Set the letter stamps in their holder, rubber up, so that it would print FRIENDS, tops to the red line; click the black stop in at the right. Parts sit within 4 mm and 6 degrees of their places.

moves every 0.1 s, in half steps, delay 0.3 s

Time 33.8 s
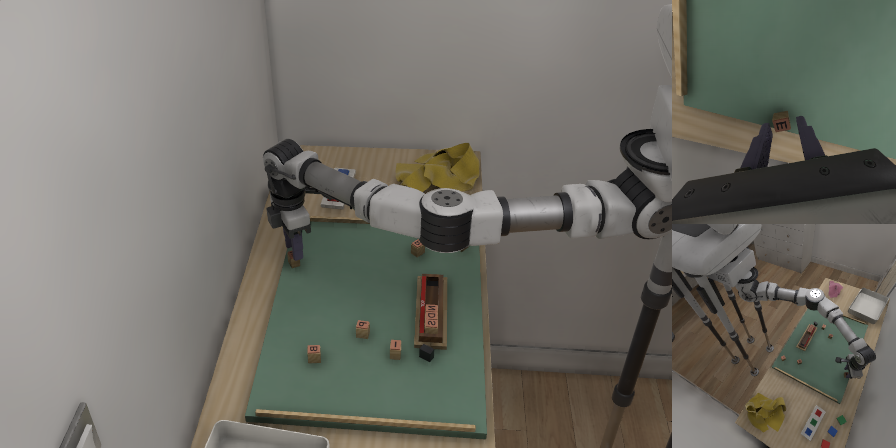C539 R464769566500600500538500408035e535708509

R500518502
R500506500
hold
R500500500
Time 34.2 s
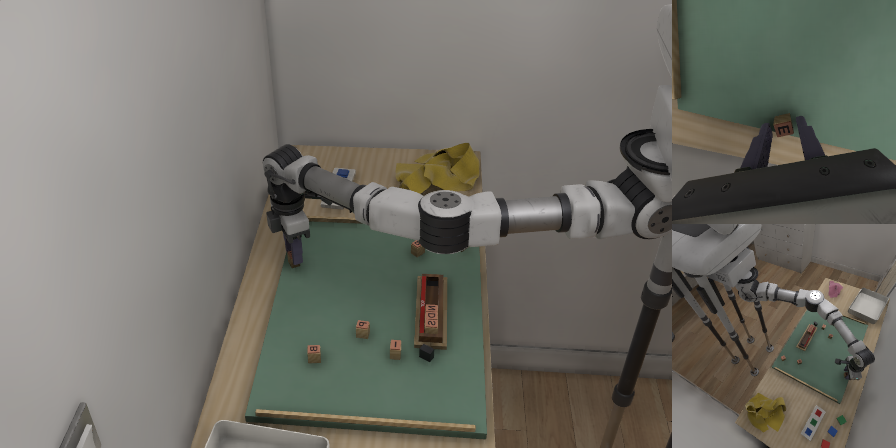C539 R464773566500600500537500407035e535711511

R500500502500500500465
hold
hold
hold
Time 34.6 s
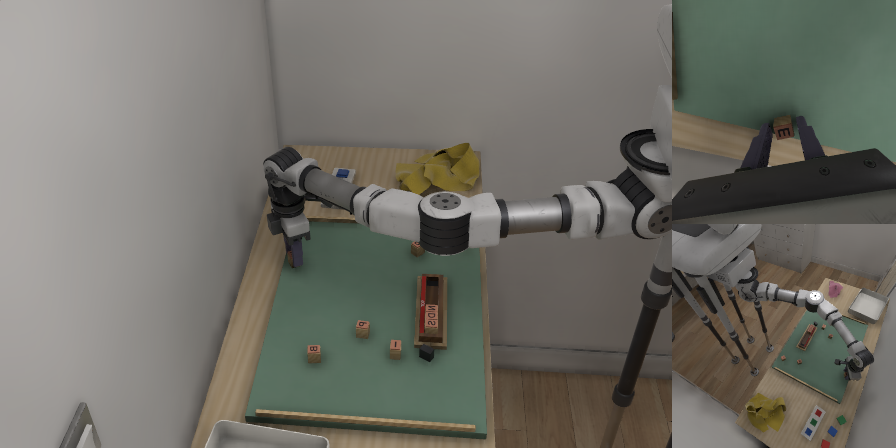C539 R464774566500600500537500407035e535711511

hold
hold
R500496500
R500478498
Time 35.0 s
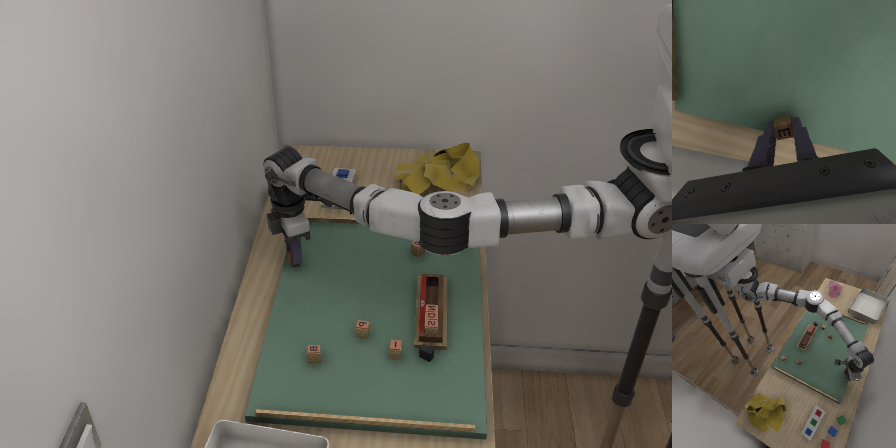C539 R464774567500600500537500407023e535711511

R505458495500498500500
R529444482501486502500
R558444464501474504500
R584462448501464504500
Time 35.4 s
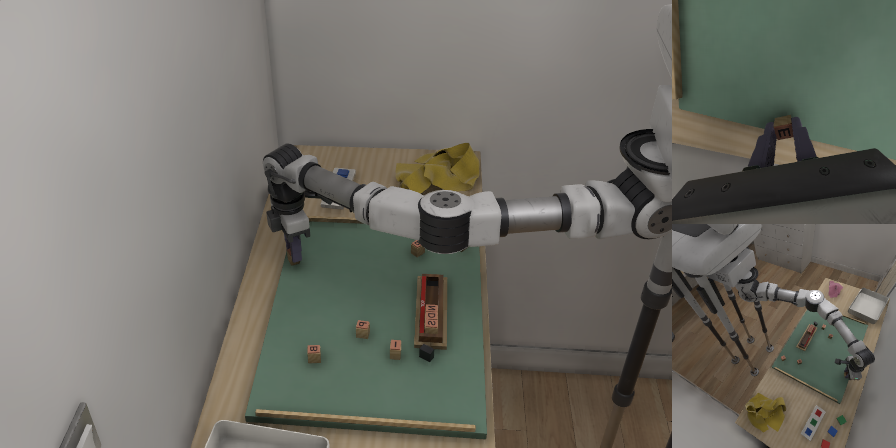C539 R464771566500600500537500407023e535710511

R600484441503456505500
R607496437503452505500
R610498435503452505500e562490385
R610498435505452505500e568494393
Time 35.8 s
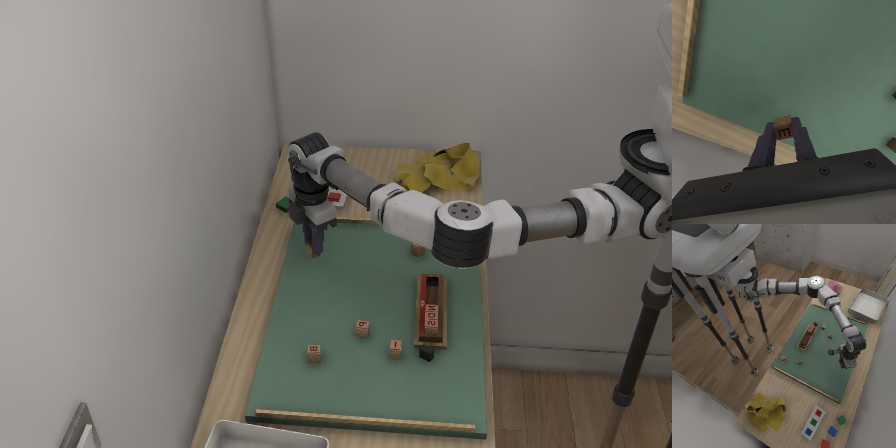C539 R478762558496600500556503417023e539703493

R607500437505452505500
R607500437505452505500
R607500437507452506500
R605500438507452506500
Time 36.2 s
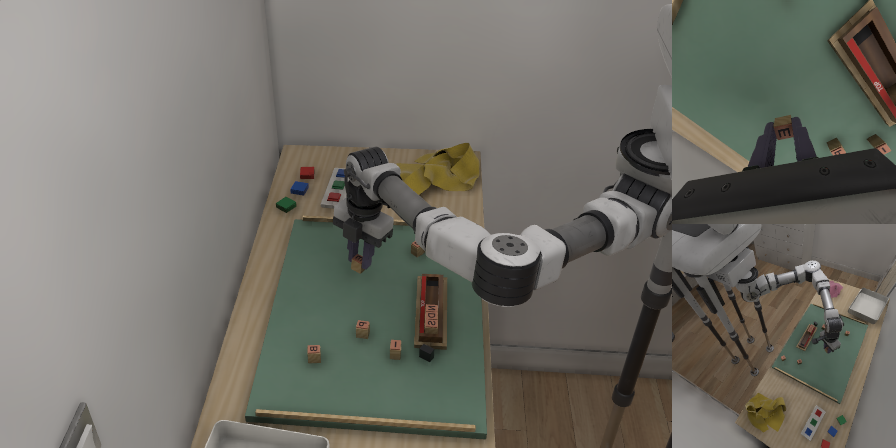C539 R501761544490600502581509442023e552700468

R598502441507456506500
R574506456505466503500
R550510471504478501500
R524510487502490500500
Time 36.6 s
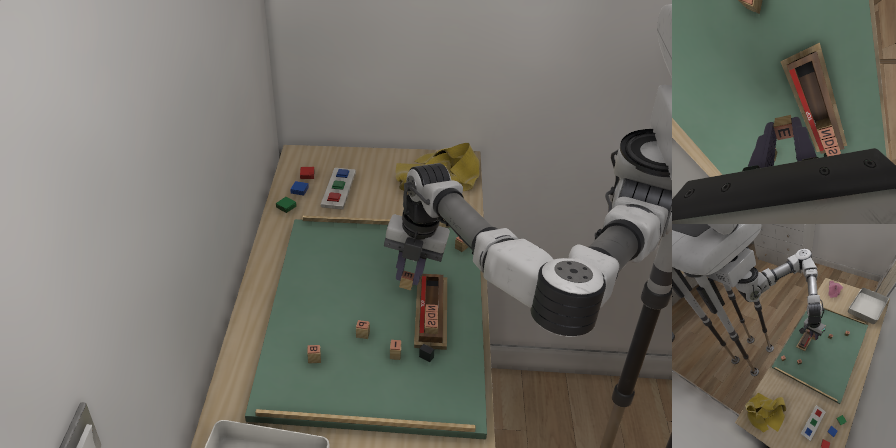C539 R524762530485599502595515474023e571698450

R507504496
hold
hold
hold
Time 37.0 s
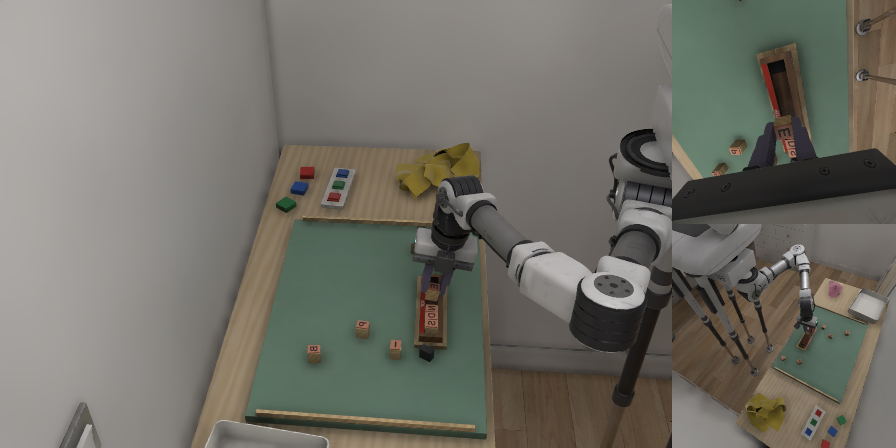C539 R533763525483598502598517488023e583698442

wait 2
R500520498
R501538496
R501532496
R503518497500502498500e503516497
R500512498501502488500e491512504
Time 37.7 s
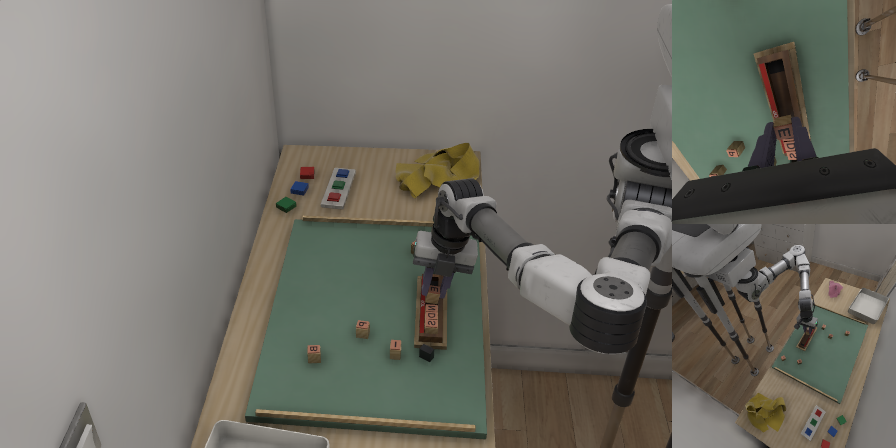C539 R533766524483599502598517488023e583699442

R498510500499500479500e474504516
R496512499495500476500e467502519
R496510499496500481500
R498506500
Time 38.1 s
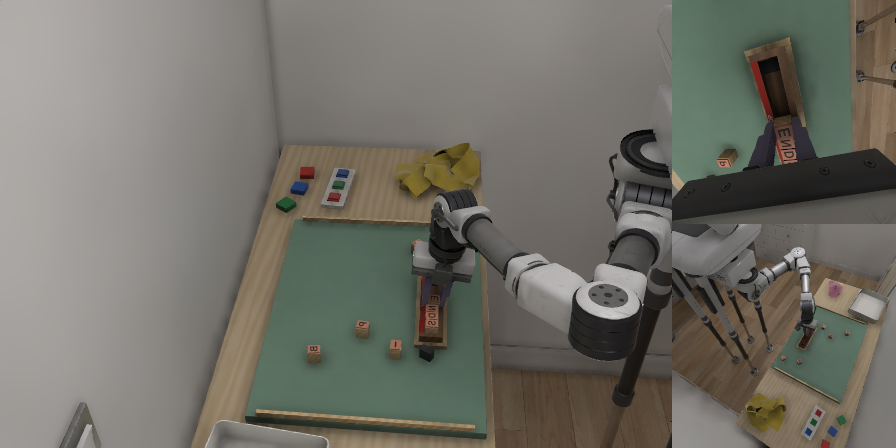C539 R533770524489599503599511487023e582702442

hold
R500502500500500500500
hold
R500502500500500500512
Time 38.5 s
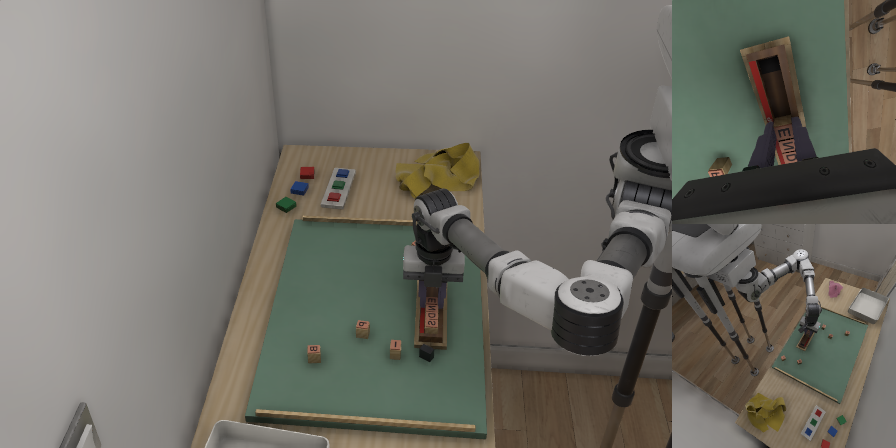C539 R533772524500600501599500487023e577702445

hold
hold
hold
R500498500
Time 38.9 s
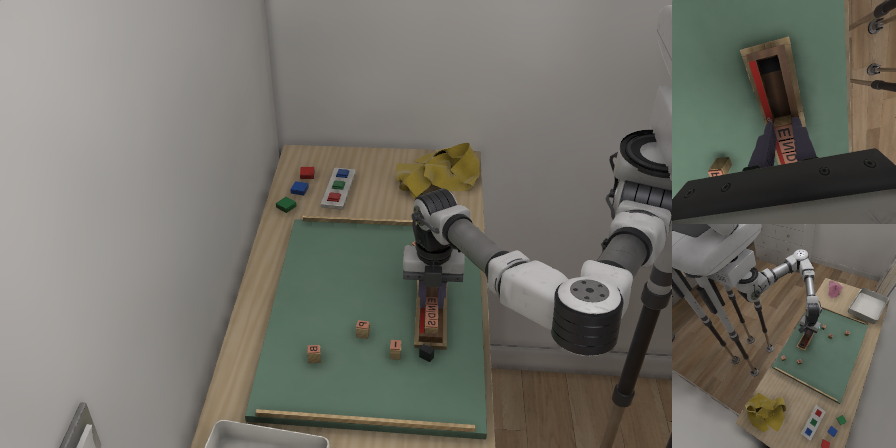C539 R533772524500600501599500487023e577702445

R500480498
R497464495500508500500
R486466480500534500500
R473480465500564500500
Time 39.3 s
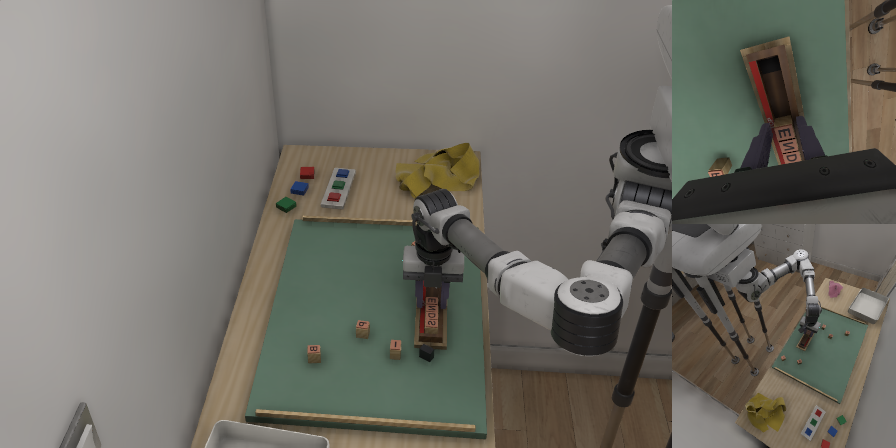C539 R533771524500600501599500487035e577702445

R464490453500586500500
R459498445500596500500
R458500443500602500500
R458502443500602500500
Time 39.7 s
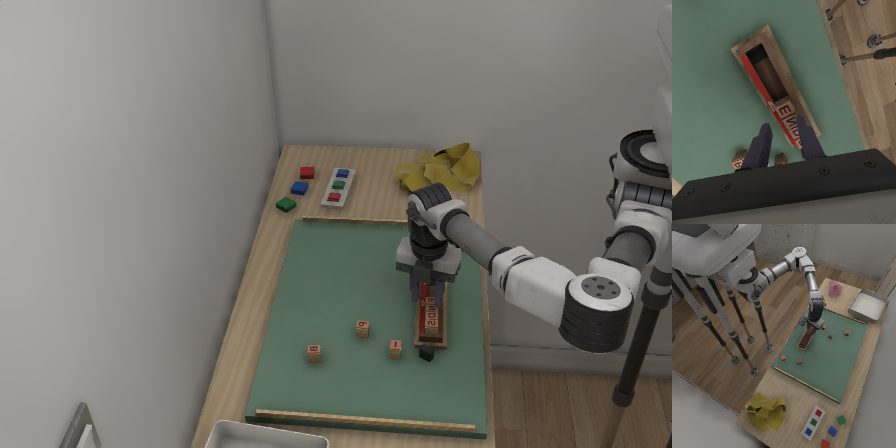C539 R529765518500600500589500455035e579700444

R459504445502600500500
R462510450502594500500
R472518463500570502500
R483524477498542501500
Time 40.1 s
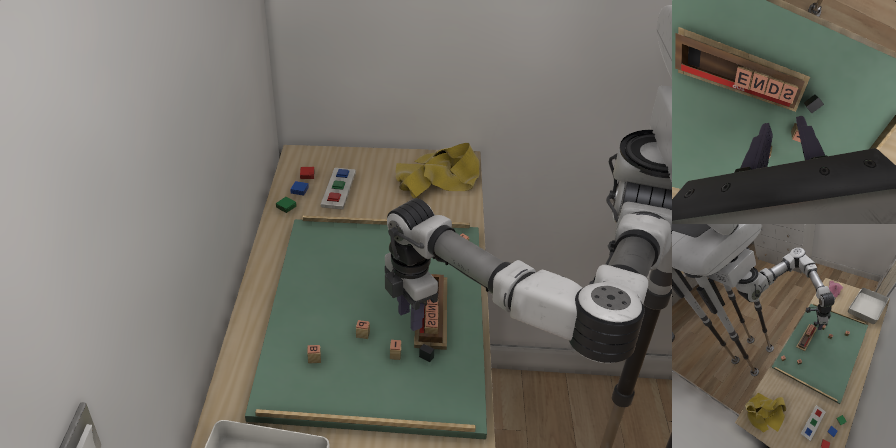C539 R520765506501600500534500406035e583702441

R492518490500520500500
hold
hold
hold
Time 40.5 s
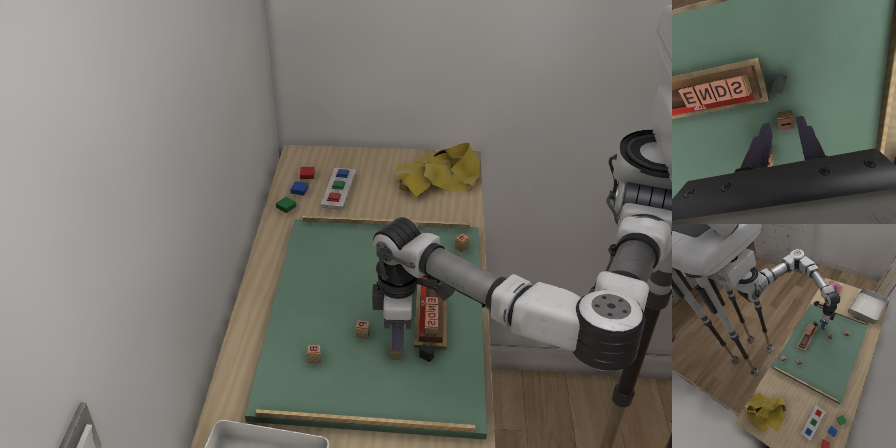C539 R514769499500600500490500401035e583706441

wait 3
R498508500500502500500
R496516499500504500500
R498526500
R500528500
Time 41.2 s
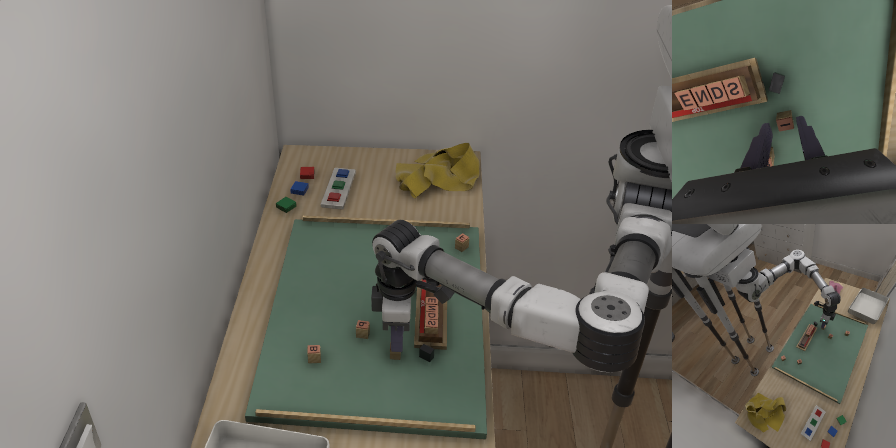C539 R514769499501600500489500401035e584706441

R500518500
hold
hold
hold
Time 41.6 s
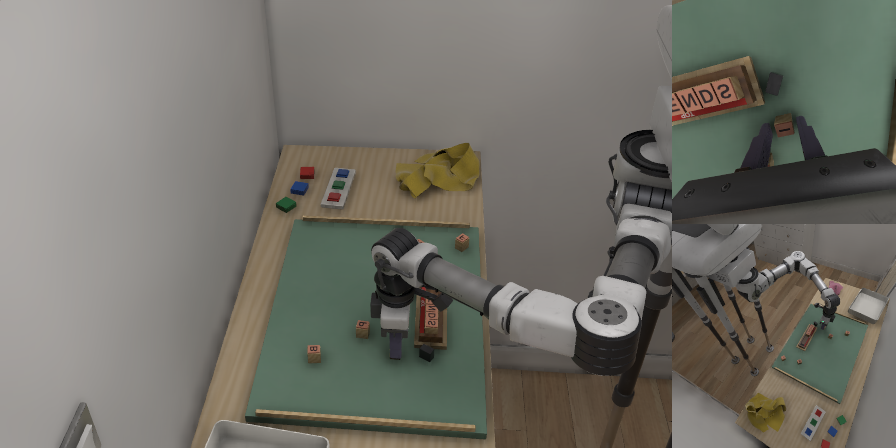C539 R514774499501600500487500401035e583709441

R500500500500500500465
hold
hold
hold
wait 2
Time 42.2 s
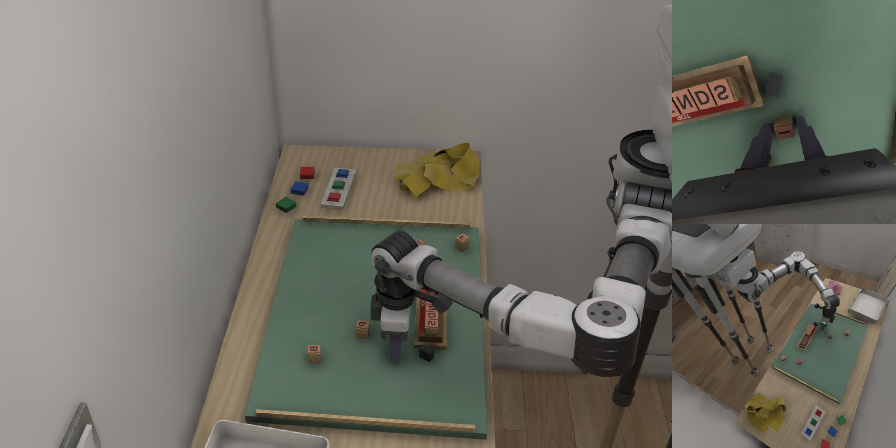C539 R514775499501600500487500401031e583709441

R500490500
R500470500
R503452503500494502500
R506442510500486502500
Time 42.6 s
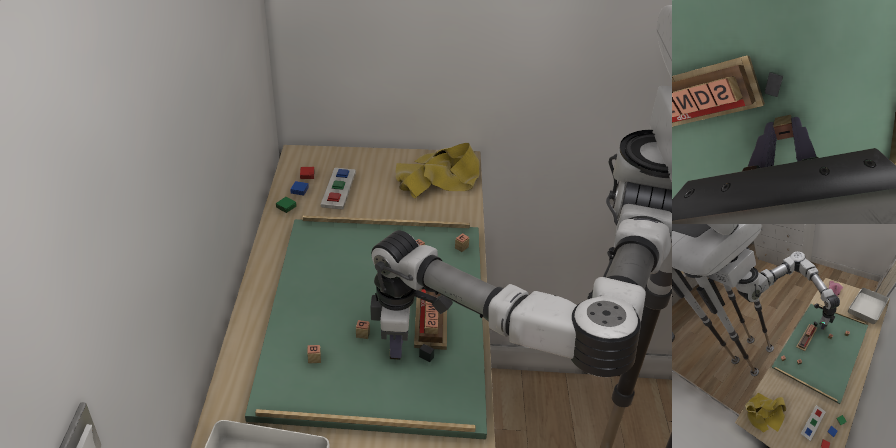C539 R514775499501600500487500401023e583709441

R517448524499464504500e504478499
R527468543501436506500
R536486556504418507500
R541496563506410508500
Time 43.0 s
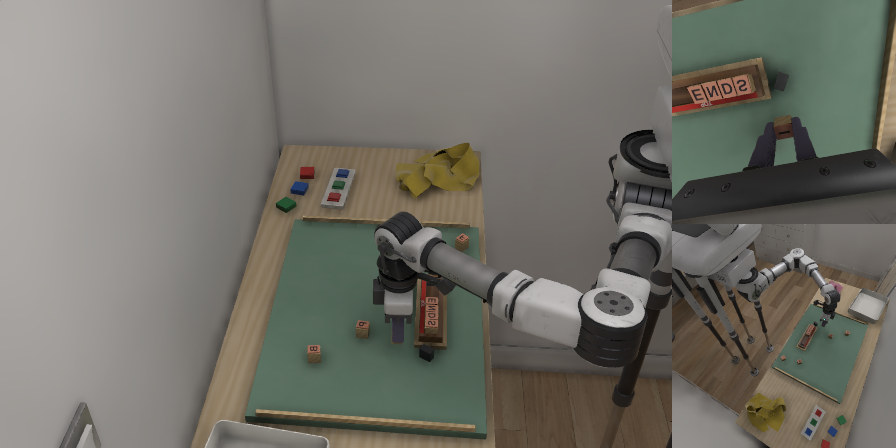C539 R515764500499600500496500400023e584704441

R541498563508406510500
R541498563510406509500
R541500561513410507500
R538502558513412507500e481500510
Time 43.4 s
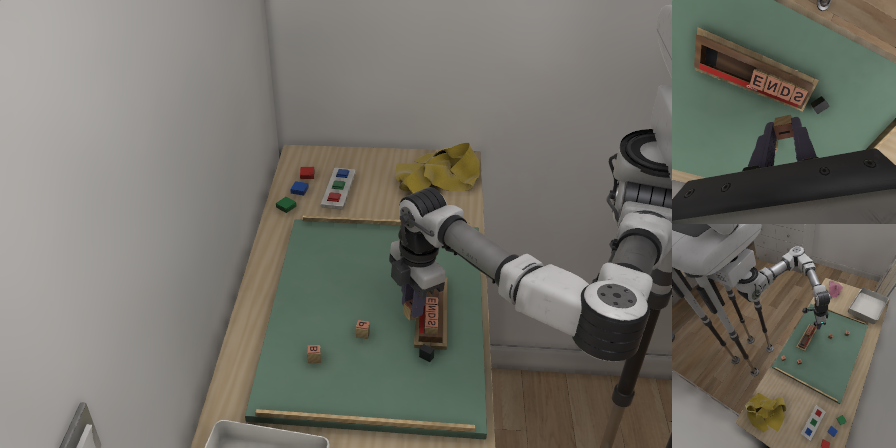C539 R523761513492600501554505416023e584701441

R531506550511426507500e479504510
R522510536507448504500
R514508520506470501500
R504504507
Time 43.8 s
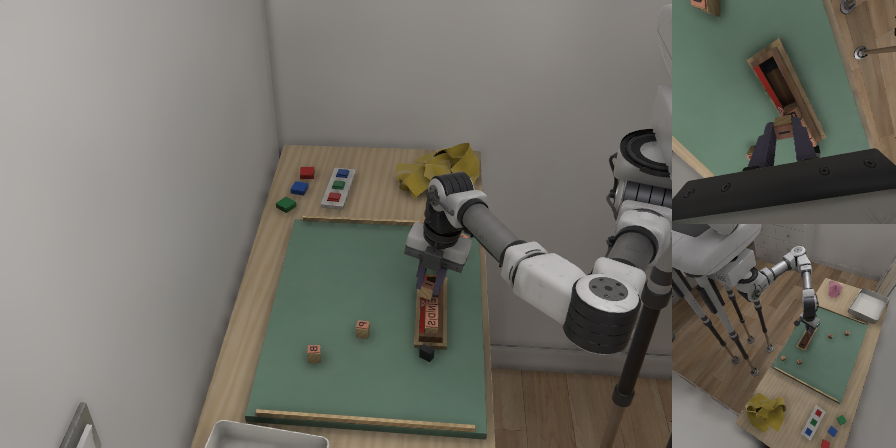C539 R532762526485599502594515468023e581699443

hold
R500500500500498500500
hold
hold
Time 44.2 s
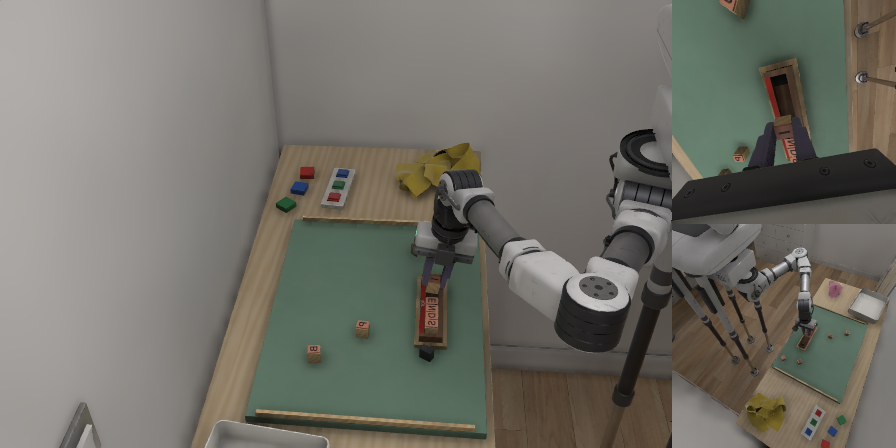C539 R534763530483599503598517487023e578700444

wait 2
R500520498
R503538497
R502532499
R502518499
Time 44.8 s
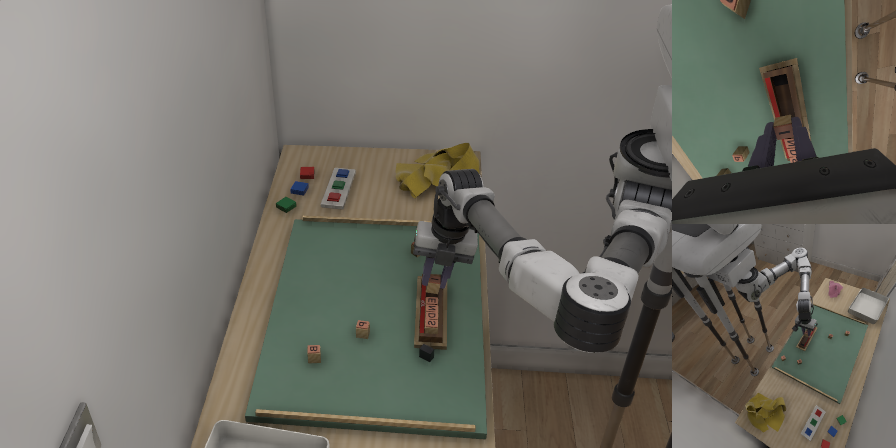C539 R534763530483599503598517488023e578700444

R500512498498500489500
R499510498497500479500
R498512500498502475500
R498510500498502481500
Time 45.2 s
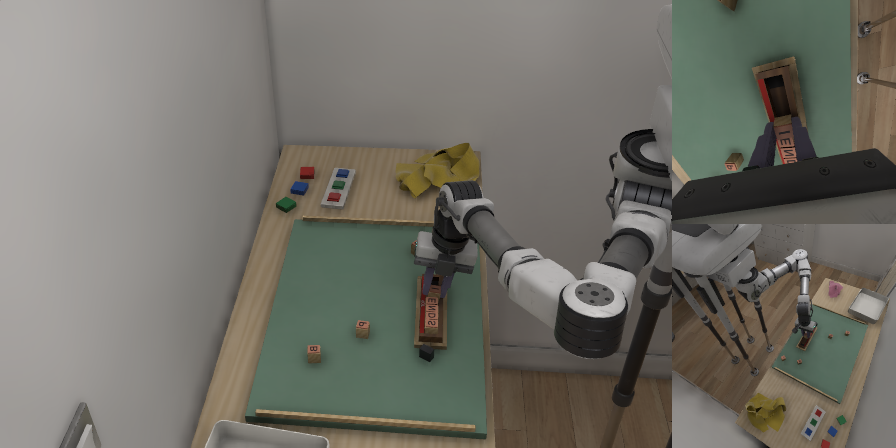C539 R534769529483599503598517488023e578703444

R498506500498500489500
hold
hold
R500500500500500500512
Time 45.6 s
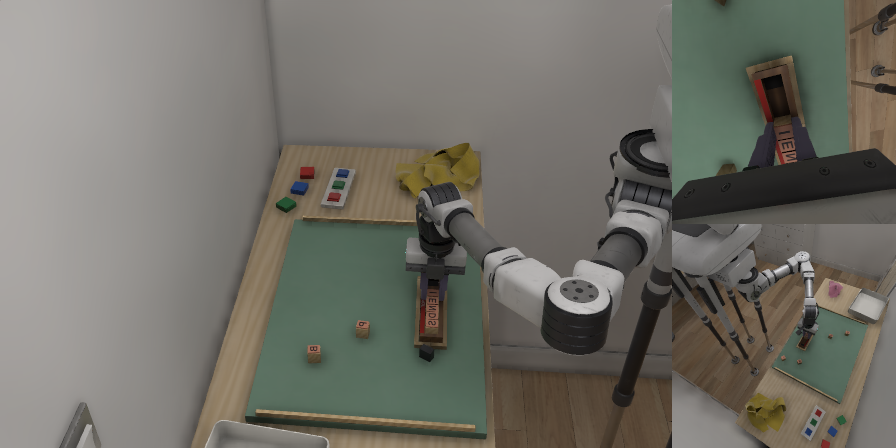C539 R534772529499600501599501487023e574704447

hold
hold
hold
hold
hold
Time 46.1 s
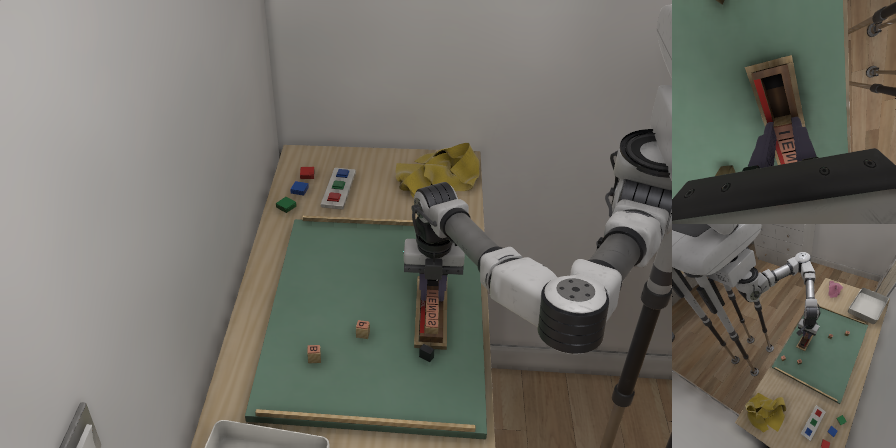C539 R534772529501600500599500487023e573704447

R500498500
R500482502500498500500
R499464512500494500500
R497468547500474500500
R493482585498454500500
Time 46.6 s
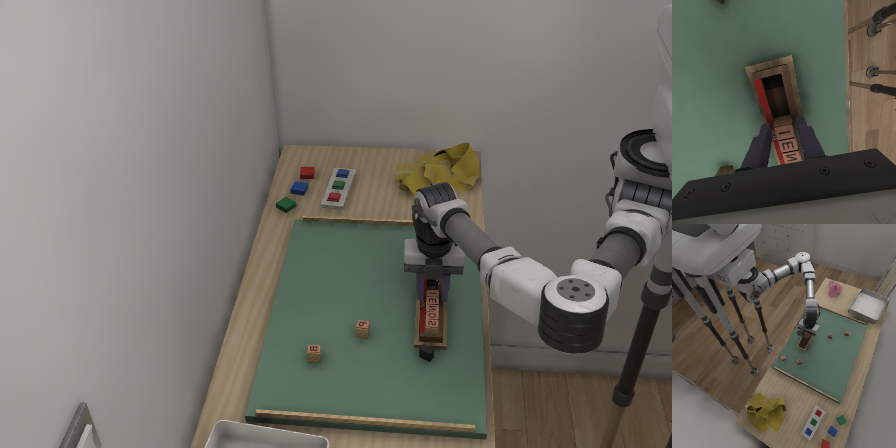C539 R534772529500600500599500487035e573704447

R489492610498440500500
R488498621500434502500e411498598
R492502621500432502500e418502604
R492508615500436500500e431502601
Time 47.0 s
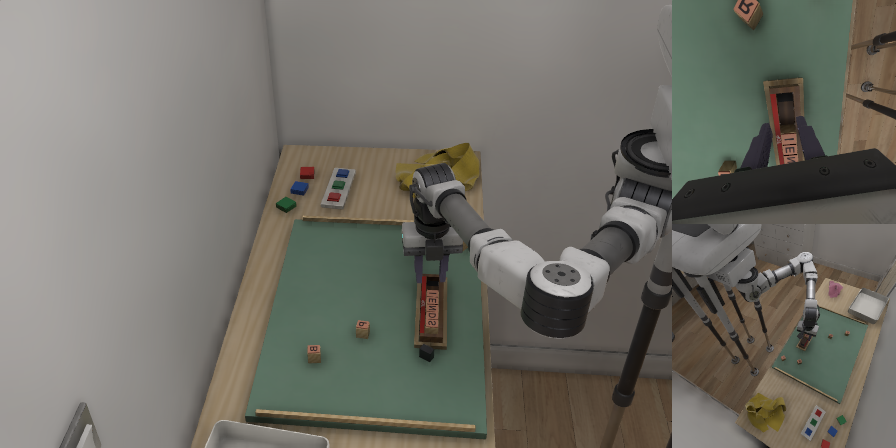C539 R533766539500600500600499506035e565700454

R492518586500452500500e453506579
R496526551500470500500e475508547
R499516522502486500500e489508520
hold
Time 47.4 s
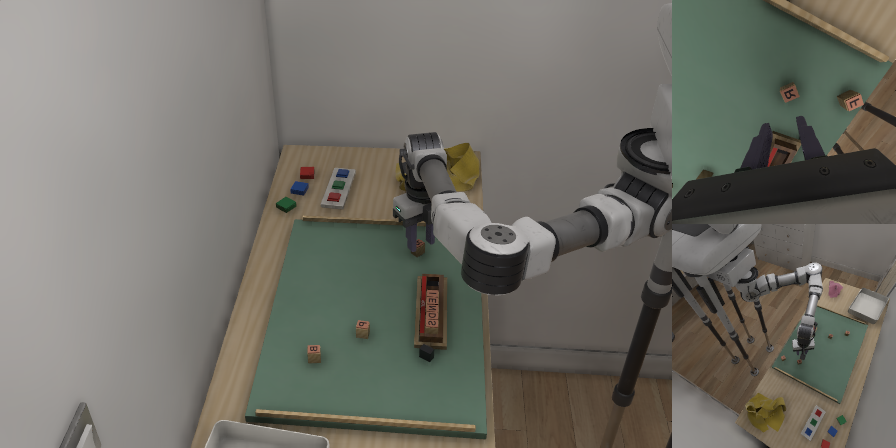C539 R531766565500600500585500553035e547699476

hold
R500502498
hold
hold
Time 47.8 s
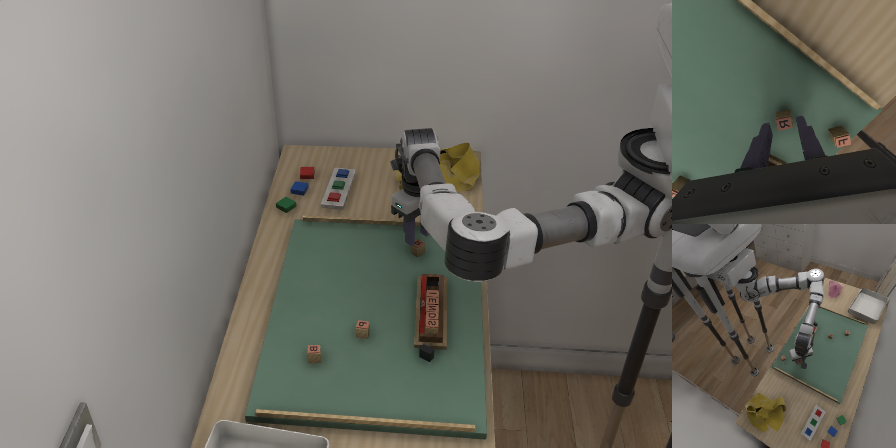C539 R530769572500600500577500564035e544701483

hold
R500508500
R500518500500502500500
R500526500
R500528500
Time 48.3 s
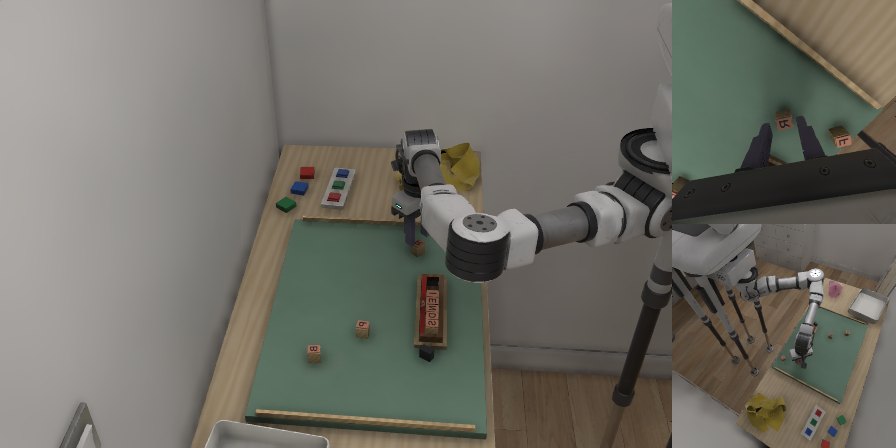C539 R530769572500600500577500564035e544701482

R502518500
R500506502
hold
R500500500
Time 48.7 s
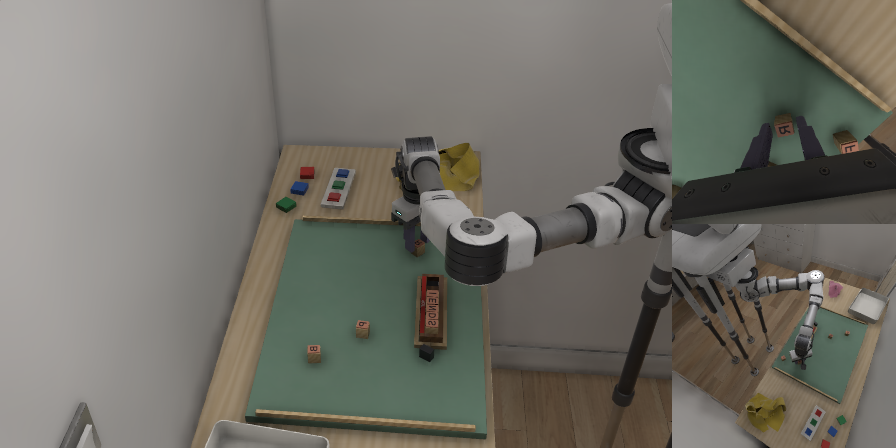C539 R531774572500600500578500563035e543703483

R500500500500500500465
hold
hold
hold
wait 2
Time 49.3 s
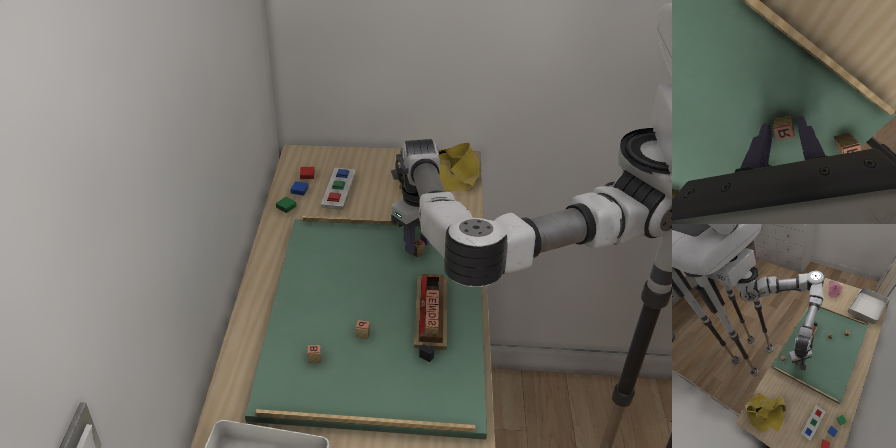C539 R531775572500600500578500563035e543704483

R500496500
R500478498
R500456492500504502500
R503442468499520504500
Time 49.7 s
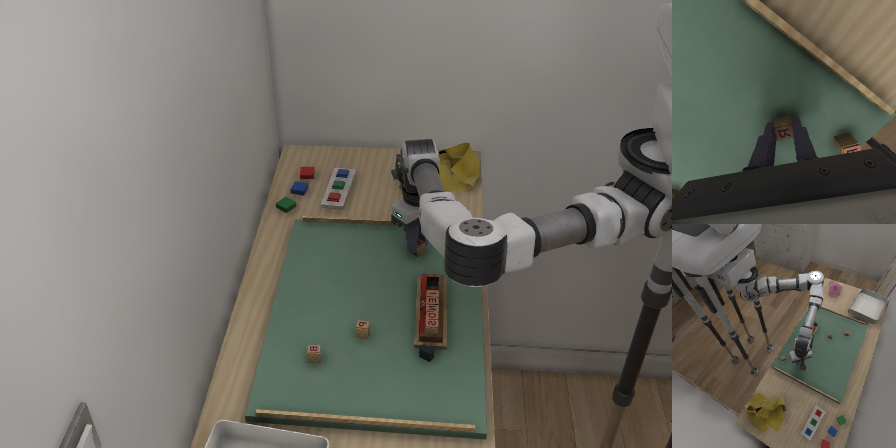C539 R531775572500600500578500563023e543704483

R508440438500538508500
R511460410499554512500
R513482392499566514500
R512496388497570514500
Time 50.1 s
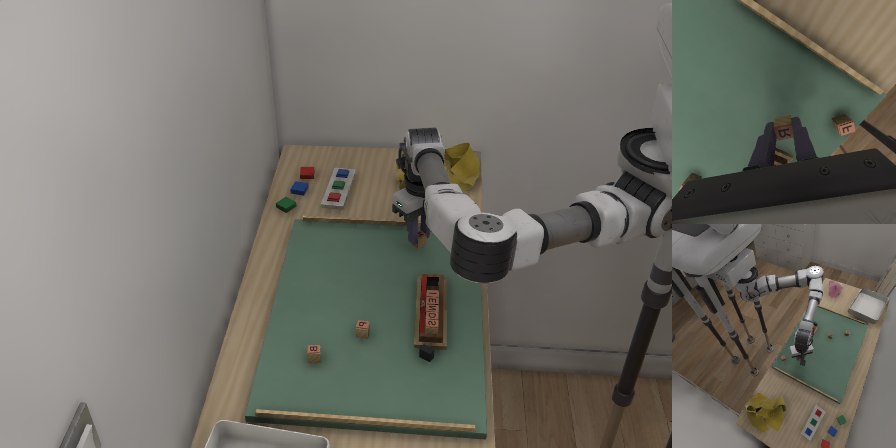C539 R531765567498600500584502555023e545699480

R512502396494566515500
R510508420493550511500e576512431
R506512448494534507500
R502508474497518503500
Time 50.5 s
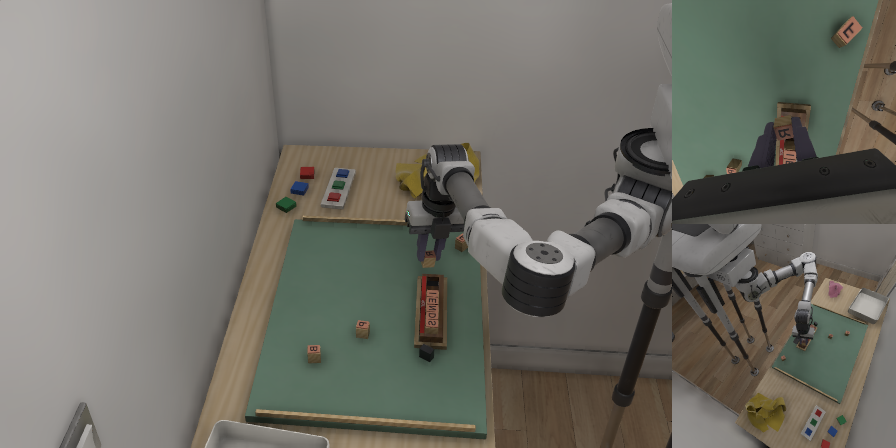C539 R533761544487599502599513509023e562696458

hold
R500500500
hold
hold
